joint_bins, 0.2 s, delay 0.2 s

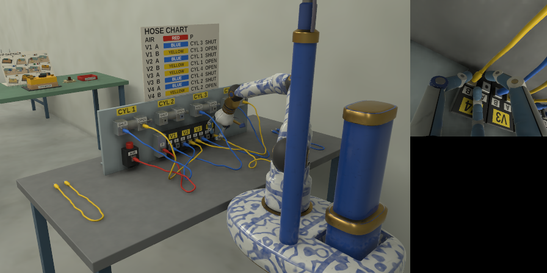R joints -117 -60 -117 81 -57 43 -84, 660 -253 72, 49 1 -87, -1 100 1, 29, tips 0 -22 146, 20 11 147, -20 9 146. Torso joints 507. Base. Camera -560 889 647, 71 -62 -33, -66 -75 0

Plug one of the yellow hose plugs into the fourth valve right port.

128 128 128 128 128 128 128 42 128 132 127 123 126 127 126 128 127 128 128 128 128
